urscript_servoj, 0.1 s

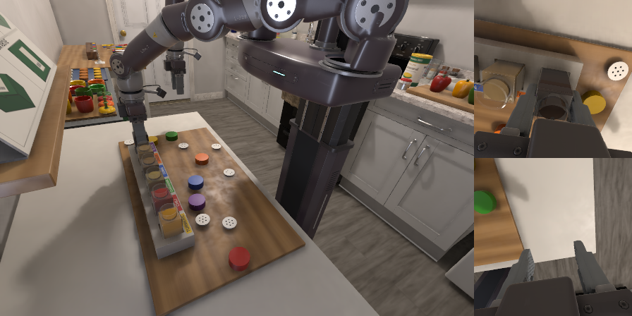R joints 50 31 41 99 0 8 -50, 266 -438 163, 0 0 -100, 0 -100 0, 56. L joints -43 92 -2 35 0 54 44, 467 -196 103, 0 0 -100, 0 -100 0, 43. Torso joints 875. Base. Camera 525 525 495, -43 -71 -57, -88 47 7
servoj([0.8782, 0.5390, 0.7164, 1.7329, -0.0080, 0.1456, -0.8695]) # right
rq_move(102) # right
servoj([-0.7580, 1.6035, -0.0266, 0.6146, -0.0047, 0.9499, 0.7611]) # left
rq_move(137) # left
set_torso([0.875])
set_base([0.000, 0.000, 0.0000])

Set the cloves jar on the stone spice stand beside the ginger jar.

servoj([-0.7579, 1.6656, -0.0452, 0.5608, -0.0046, 0.9564, 0.7609]) # left
rq_move(159) # left
